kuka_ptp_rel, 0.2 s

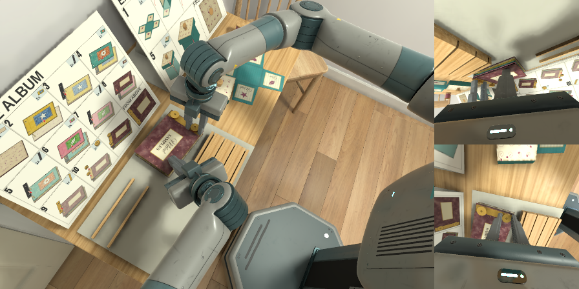R joints 75 22 -75 98 -103 101 157, 596 -57 50, 0 0 -100, -99 -11 0, 26. L joints 72 38 -91 132 -153 75 -106, 587 63 50, 65 -31 -70, 43 90 0, 0. Torso joints 639. Base. Camera 433 277 732, 11 -42 -90, -86 -50 13

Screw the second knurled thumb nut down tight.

R: PTP_REL {A1 -0.21, A2 -0.07, A3 0.28, A4 -0.04, A5 -0.19, A6 0.24, A7 3.89}
R: GRIP(38.5)
L: GRIP(0.3)
